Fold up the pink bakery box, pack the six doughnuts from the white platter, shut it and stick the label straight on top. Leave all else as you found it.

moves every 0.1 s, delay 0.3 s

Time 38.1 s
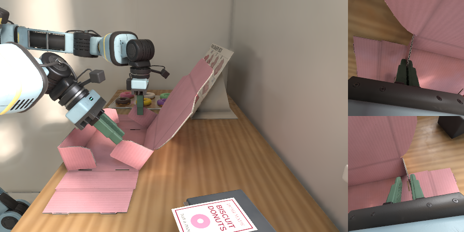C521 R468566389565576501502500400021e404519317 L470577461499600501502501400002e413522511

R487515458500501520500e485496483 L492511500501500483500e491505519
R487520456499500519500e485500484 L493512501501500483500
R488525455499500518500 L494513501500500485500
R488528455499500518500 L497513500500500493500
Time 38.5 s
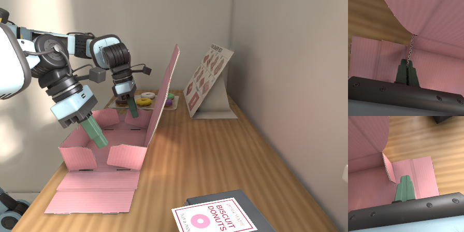C521 R462565377545589501502500400000e397515309 L467579460526597501502501400002e408525524

R489529460499500517500 L499512500
R492530472499500514500
R496526485499500509500
R498514495499500504500 L500511501
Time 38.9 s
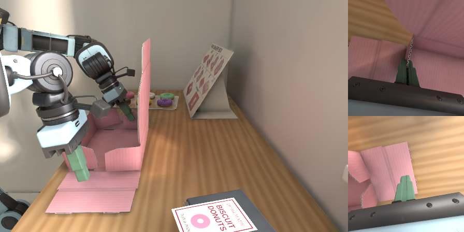C521 R455575355515599501502500400000e391516303 L464582460551586501502501400002e405527529

R500504499500500501500
hold
hold
R502508498
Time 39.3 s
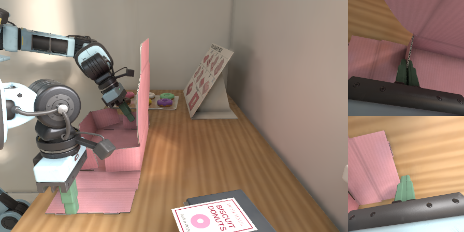C521 R452585347501600500502500400000e391520303 L464583460551586502502501400002e405528529

R503516497499500501500
R502518497
R502514499
R501508500
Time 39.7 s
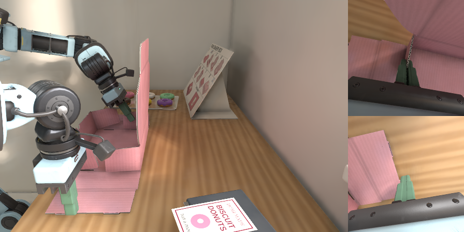C521 R452586347501600500502500400000e391520303 L464583460551586502502501400002e405528529

hold
hold
R501503505e502497502
R501501510
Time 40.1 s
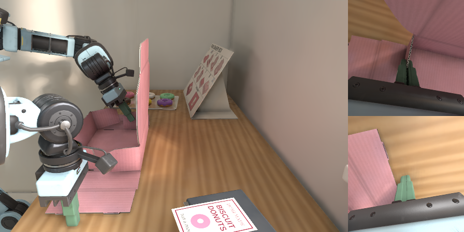C521 R453591346500600499502499400000e391522304 L464583460551586501502500400002e405528529

R501500516
R500500515
R501497509
R501492508502499500500
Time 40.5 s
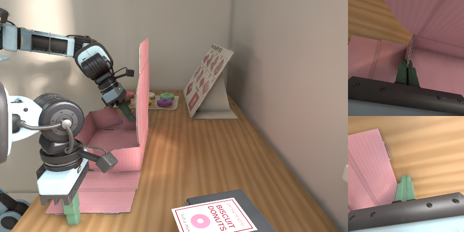C521 R453591348500600499502499400000e392521304 L464583460551586502502501400002e405527529

R502482510505499500500
R501476514509500500500
R501480516515500500500
R502487517519499500500
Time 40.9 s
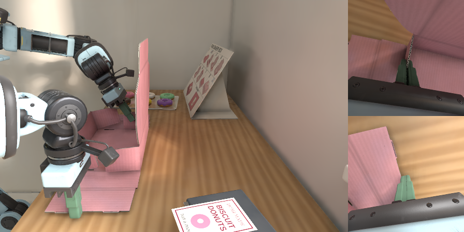C521 R452590351499600499502499400000e393521305 L464583460551586502503501400002e405528529

R502496519520499500500
R501502523521500500500
R500507526521500501500
R500507525519499501510e497510499
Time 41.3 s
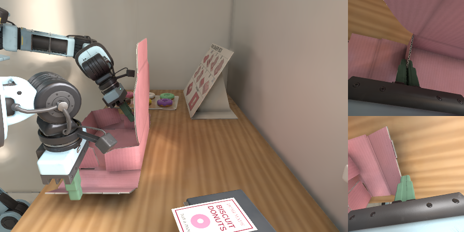C521 R452581355499599516502517401000e390520303 L464583461551586503504501400002e405528529

R501494519513500500508
R500483516507500500525
R500480517505500500500
R500483515504500500534
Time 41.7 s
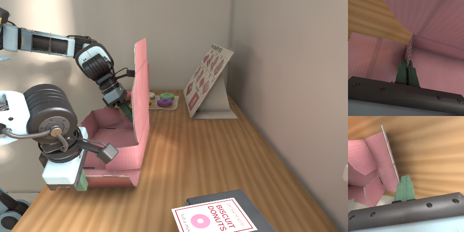C521 R452583364498590543502543410000e388524301 L465583462551586503505501400002e405528530

R501486512504500500500
R501489513504500500518
R501491518505500500500
R500493522506500500500
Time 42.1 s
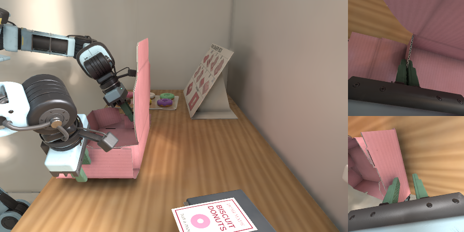C521 R452576370498586550502550414038e388523301 L465583461549587502504500400002e405527529

R500496516
hold
hold
hold
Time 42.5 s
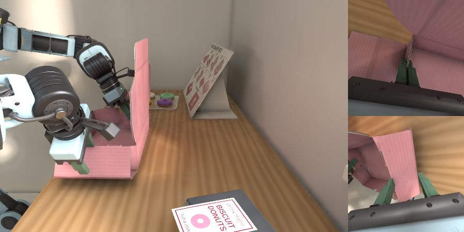C521 R452572377498583556502556417056e390524303 L464583461550587502503501400002e405528529

R499498490500501500484
R498496478499501500466
R497493471499501500500e486491487
R496493469499501500468
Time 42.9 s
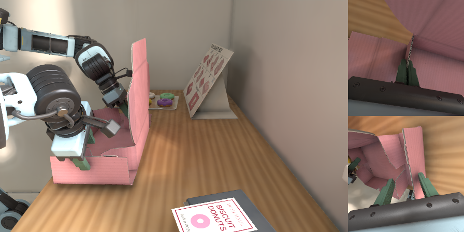C521 R452571378499582557502557418056e390524303 L464583461551586502503501400002e405528529

R496495468499502500500
R496501468499502500490
R497515472501501500500
R499529478504500500500
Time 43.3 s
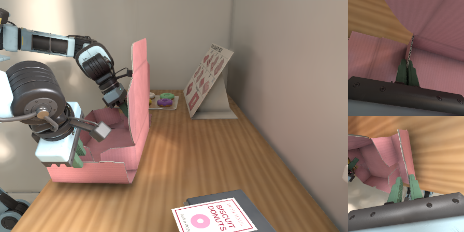C521 R450569367500583555500555417010e384521298 L464583461551586502503501400002e405528529

R500534484505500501500
R501529489504500500500
R501517494503501500500
hold
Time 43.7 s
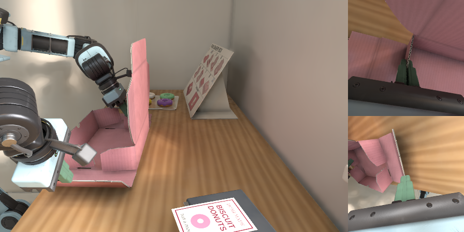C521 R448574355501582557499557418000e378523294 L464583461551586502503501400002e405528529

R501501500500500500500
R501501500
hold
R500502501
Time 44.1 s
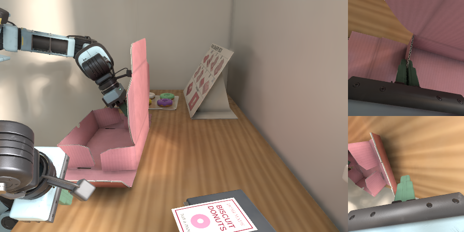C521 R448582352501579561498561421000e376526294 L464583461551586502503501400002e405528529

R499509506
R499516513501501500500
R500514521e507504505
R500508527e509502506
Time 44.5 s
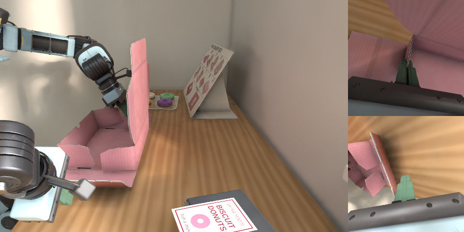C521 R448582352501579561499561421000e377526294 L464583461551586502503501400002e405528529

R501503529e510502507
R501501528
R501493523498500500500
R501485518497500500500
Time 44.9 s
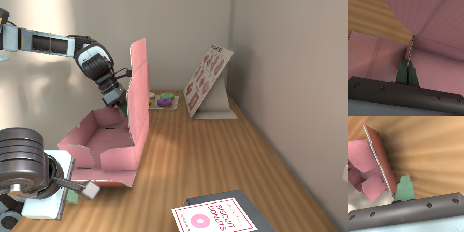C521 R448587360502579561498561421000e379528296 L464583461551586502503501400002e405528529

R501479516497500500500
R501477518498500500500
R501476522497500500500
R501478524497499500516
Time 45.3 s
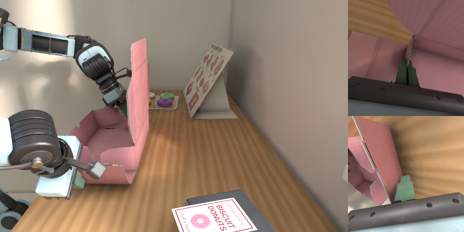C521 R448585370502581559498559419000e383527298 L464583461550586502503501400002e405528529

R501484522496499500500
R501491518496500500533
R501496513
R501499509502500500521
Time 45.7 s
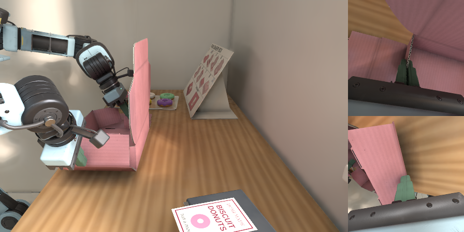C521 R448575378501583555498555417000e387524301 L464583461551586502503501400002e405528529

R501501506506500500500e499501499
R501503505507500500500
R501502502504500500500
hold
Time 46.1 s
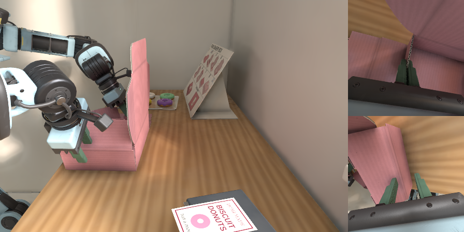C521 R449572384502585553498553415047e391523304 L464583461551586502503501400002e405528529

hold
R500501508508500500500
R499501516514500500496
R499504520511501500500
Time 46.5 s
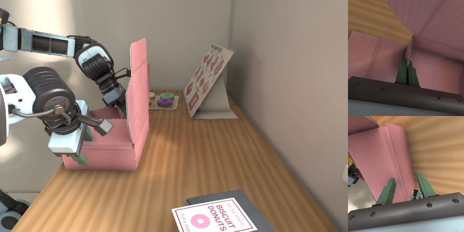C521 R449573385502581558498558419050e390524303 L464583461551586502503501400002e405528529

R500506521503501501500
R500508515493500501500
R500509508485499501495
R500509505481497503500
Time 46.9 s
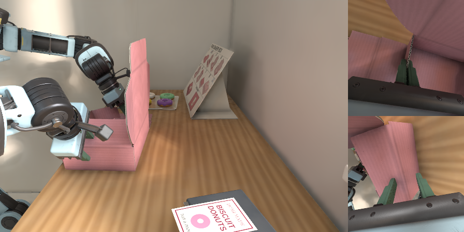C521 R448573390502572569498569428046e389528303 L464583461551586502503501400002e405528529

R500511503480496506500
R500512503480496508500e525487527
R500512503481497509500
R501509501481497509500
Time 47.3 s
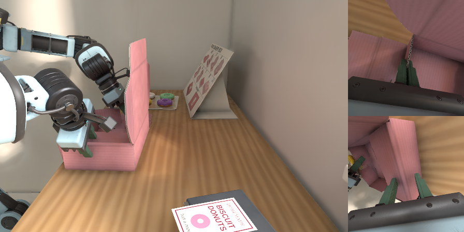C521 R448574394500583556498556417041e395525308 L464583461551586502503501400002e405528529

R501507500483497509497
R501505499489498506497
hold
R500503498498500500500
